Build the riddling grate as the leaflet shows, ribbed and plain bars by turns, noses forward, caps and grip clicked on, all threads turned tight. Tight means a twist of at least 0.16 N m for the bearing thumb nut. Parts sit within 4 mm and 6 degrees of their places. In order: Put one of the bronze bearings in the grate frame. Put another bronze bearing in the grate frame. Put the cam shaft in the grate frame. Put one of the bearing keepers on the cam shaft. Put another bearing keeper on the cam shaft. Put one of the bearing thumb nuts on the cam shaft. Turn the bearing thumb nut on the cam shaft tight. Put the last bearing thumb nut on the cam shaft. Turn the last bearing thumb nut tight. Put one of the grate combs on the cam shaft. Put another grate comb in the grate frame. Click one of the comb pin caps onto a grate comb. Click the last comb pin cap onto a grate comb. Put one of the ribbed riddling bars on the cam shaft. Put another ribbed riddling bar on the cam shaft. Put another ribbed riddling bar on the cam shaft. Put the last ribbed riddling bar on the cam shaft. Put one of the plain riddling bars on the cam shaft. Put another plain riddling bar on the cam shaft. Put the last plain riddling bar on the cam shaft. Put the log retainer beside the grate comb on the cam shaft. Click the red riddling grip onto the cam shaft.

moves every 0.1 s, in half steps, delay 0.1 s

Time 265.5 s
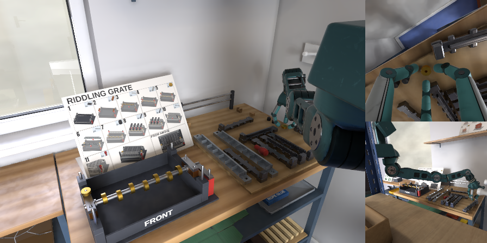C528 R612630493500600499451500413039t500472652i524514652m476514652e587573414

R500510500
hold
hold
Rt500502500i498499500m502499500
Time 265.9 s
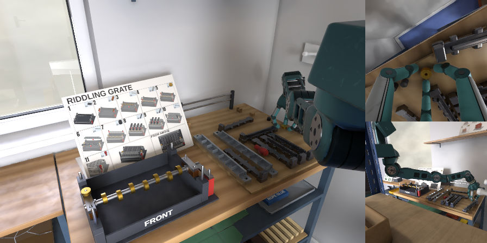C528 R612632493500600500451500413039t500472652i524514652m476514652e587573414

Rt500508500i494496500m507496500
Rt500512500i490494500m510494500
Rt500511500i491495500m510494500
Rt500504498i495497498m505497498
Rt500506496i491495495m509495495
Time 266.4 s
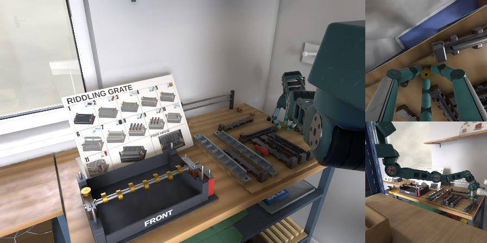C528 R612632493500600500451500413021t500482653i517510653m483510653e587573414

Rt500509494i487492492m513493492
Rt500509496m512493494
Ri489493494
hold
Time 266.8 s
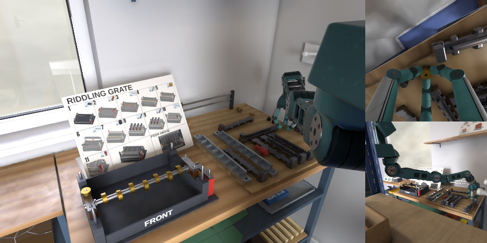C528 R612633493500600500451500413019t500483651i516509651m484509651e587573414

hold
R500488500
R500476500
R496462498
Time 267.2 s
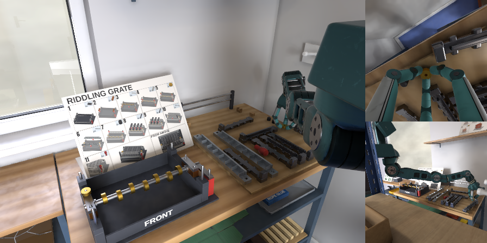C528 R612631493500600500451500413019t500483651i516509651m484509652e587573414

R491454492
R475454483500496500500
R461460470500494500500
R444470459500492500500
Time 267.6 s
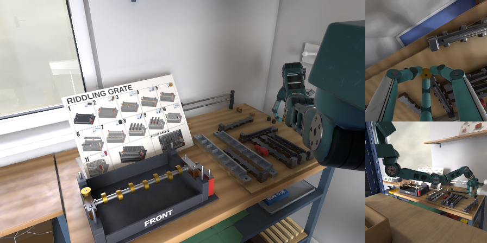C528 R609622491500600500453500412019t500483651i516509651m484509652e586578413

R429476448500492500500
R421484440497492501500
R416490436497490501500
R415494435497490501500
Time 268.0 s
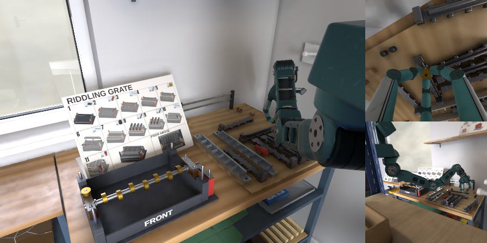C528 R594618480500600501458501409019t500483651i516509651m484509652e579592407

R414498437498490499500
R414502437497490501500
R414504437497490501500
R418504439497490501500
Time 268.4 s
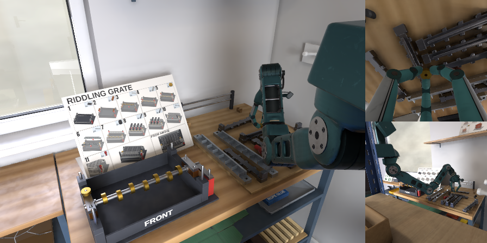C528 R577617466500600501464501407019t500483651i516509651m484509652e570603401

R422506443498490499500
R432508451498492499500
R443510460
R460512472497498501500
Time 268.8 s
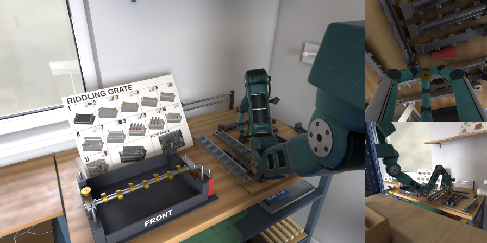C528 R561619455501600501470501404019t500483651i516509651m484509652e561610395

R474514480
hold
R497504497
R500500500
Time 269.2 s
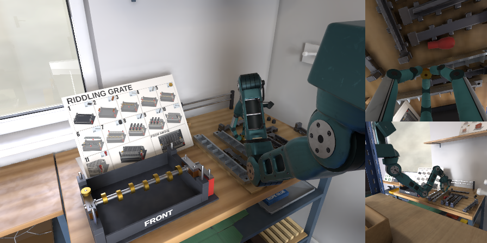C528 R557621451500600500471500404019t500483651i516509651m484509652e558613391

Ri489492494
Ri489492494m511492493
Ri490492494m511492493
Ri490492494m511492493
Ri490492494m510493494e500496496
Ri490492494m510493494
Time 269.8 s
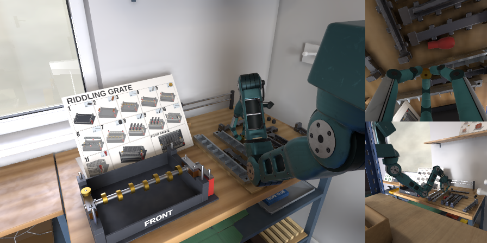C528 R557621451500600500471500404019t500482651i516509651m485509651e558613391

R500502500i490492494m510492494e502492490
Ri490492494m510492494e503492488
Ri490492494m510492494e501488487
Ri490492494m510492494e501490487
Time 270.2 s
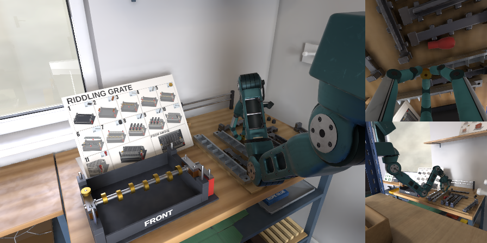C528 R557621452500600500471500404019t500482651i515509651m485509651e558611390

Ri490492494m510492494e502486486
Ri490492494m510492494e503484484
Ri490492494m510492494e503484484
Ri490492494m510492494e503482482
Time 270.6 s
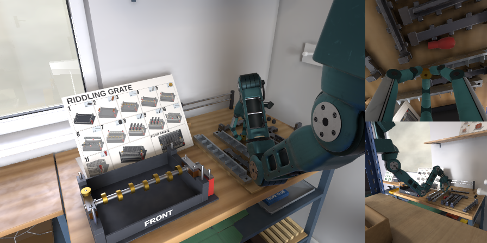C528 R557621452500600500471500404019t500482651i515509651m485509651e559608387

Ri490492494m510492494e503480482
Ri490492494m510492494e502476479
Ri490492494m510492494e502476479
Ri490492494m510492494e502474479
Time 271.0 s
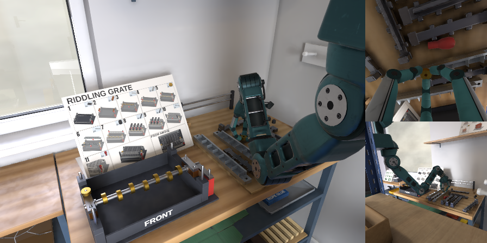C528 R557621452500600500471500404019t500482651i515509651m485509651e559604383

Ri490492494m510492494e502472479
Ri490492494m510492494e502470479
Ri490492494m510492494e502470479
Ri490492494m510492494e503470482
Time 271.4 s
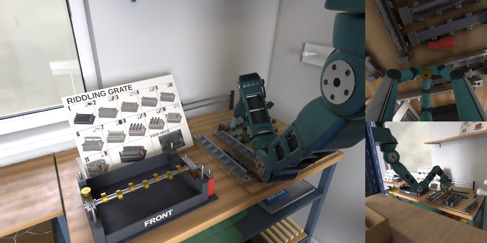C528 R557621452500600500471500404019t500482651i515509651m485509651e560598379

Ri490492494m510492494e503468482
Ri490492494m510492494e503466482
Ri490491494m510492494e503466482
Ri490491494m510492494e503466484
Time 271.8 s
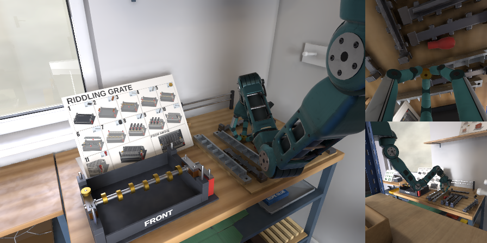C528 R557621452500600500471500404019t500482651i515509651m485509651e560591376

Ri490491494m510492494e502466486
Ri490491494m510492494e502464486
Ri490491494m510492494e501462487
Ri490491494m510491494e501462487
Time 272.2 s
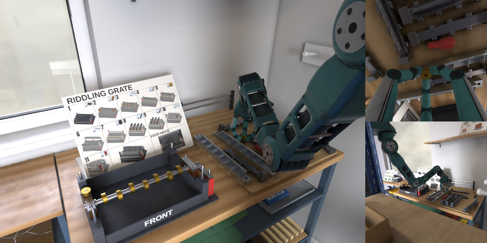C528 R557621452500600500471500404019t500482651i515509651m485509651e561584373

R500500500i491491494m510491494e502462490
Ri491491494m509491494e502462490
Ri491491494m509491494e501462492
Ri491491494m509491494e501462492
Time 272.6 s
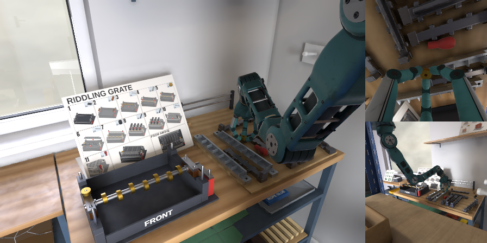C528 R557621452500600500471500404019t500482651i515509651m485509651e561576371

Ri491491495m509491495e501460494
Ri491491495m509491495e501458494
Ri491491495m509491495e500458496
Ri491491494m510491494e501458498
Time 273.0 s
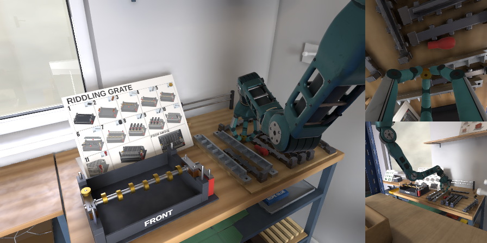C528 R557621452500600500471500404019t500483651i516509651m484509651e561567370

Ri490491494m510491494e500458500
R500498500i491491494m510491494e500458500
Ri491491494m509491494e499460502
Ri491491494m509491494e499464502
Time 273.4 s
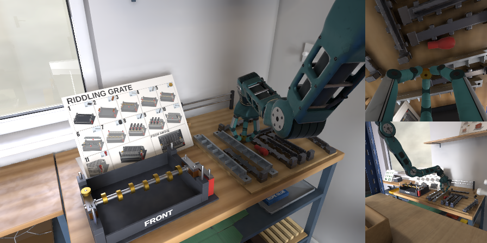C528 R557621452500600500471500404019t500483651i515509651m484509651e561558370

Ri491491495m509491495e499470502
Ri491491495m509491495e499474502
R500498500i491491495m509491495e499478502
Ri491491494m509491494e499480502
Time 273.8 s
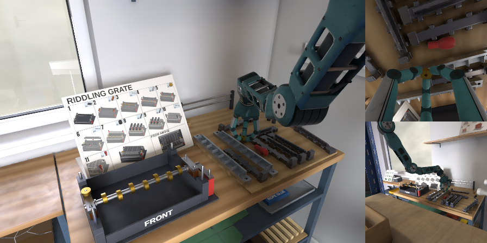C528 R557621452500600500471500404019t500483651i516509651m484509651e561552371

Ri491491494m509491494e499482502
R500498500i491491495m509491495
Rt500509496i491491495m509491495e499488502
Ri491491495m509491495
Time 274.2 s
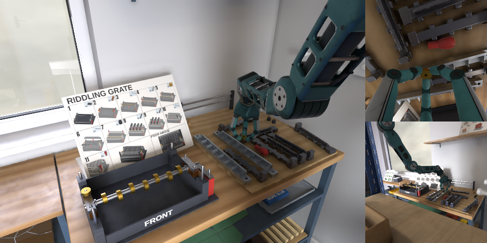C528 R557621452500600500471500404019t500483651i515509651m484509651e561548371

Ri491491495m509491495
Ri491491494m509491494
Ri491491494m509491494
Ri491491494m509491494
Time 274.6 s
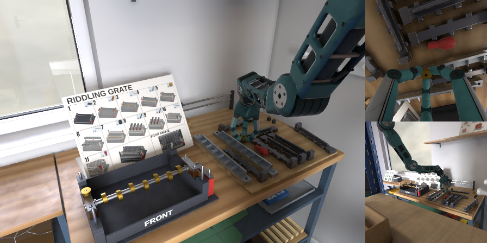C528 R557621452500600500471500404019t500483651i516509651m484509651e561547371

Ri491491495m509491495
Ri491491495m509491495
R500492500i491491495m509491495
R498478499500498500500i491491495m509491495
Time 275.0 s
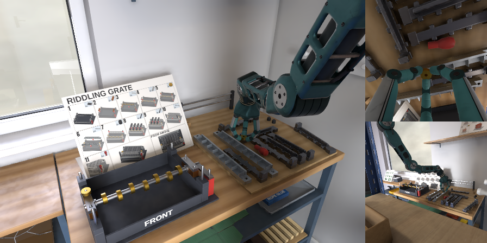C528 R557621452500600500471500404019t500483651i516509651m484509651e561547371

R492460494500494500500i491491494m509491494
R482446486500490500500i491491494m509491494
R464440472500488500500i491491494m509491494
R445440457500484500500i491491495m509491495
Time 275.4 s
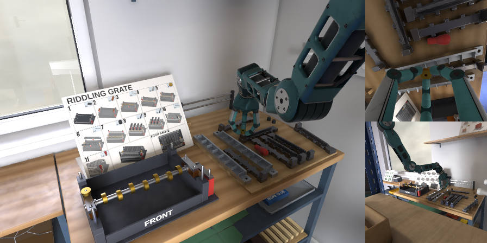C528 R554612450500600500476500403019t500483651i515509651m484509651e561548368

R426452444498478499500i491491495m509491495
R416466438498474499500i491491495m509491495
R409480433497472501500i491491495m509491495
R410490431499472502500i491491495m509491495
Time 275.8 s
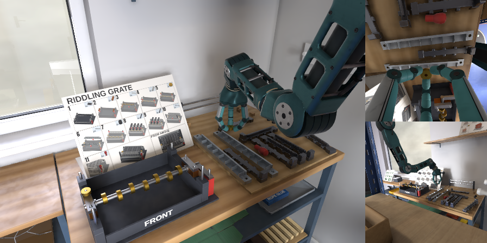C528 R538603438501600501491501400019t500483651i516509651m484509651e558552359

R409496433499470502500i491491495m509491495
R409500433498470499500i491491494m509491494
R411504434498470499500i491491494m509491494
R411506434499470502500i491491494m509491494
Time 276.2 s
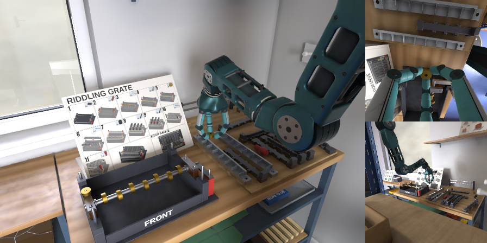C528 R520602424501600500513500401019t500483651i515509651m484509651e556553351

R419508439499472502500i491491495m509491495
R433510449499476502500i491491495m509491495
R452514464499482502500i491491495m509491495
R470518478499488502500i491491495m509491495
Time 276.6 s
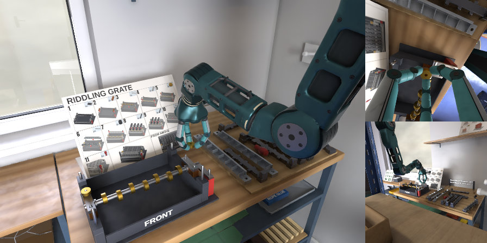C528 R504604412501600501531500405019t500483651i516509651m484509651e554554348

R487516490i491491495m509491495
Ri491491495m509491495
Ri491491494m509490494
Ri491491494m509490494
